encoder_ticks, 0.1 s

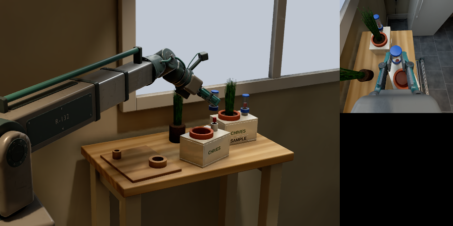R joints -32 92 115 115 -34 -48 -136, 815 373 191, 80 2 -60, 2 -100 0, 24. Torso joints 619. Camera -118 -1067 723, 45 83 -32, 88 -47 2
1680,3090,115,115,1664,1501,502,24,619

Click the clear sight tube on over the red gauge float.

1682,3080,114,114,1632,1532,521,15,619
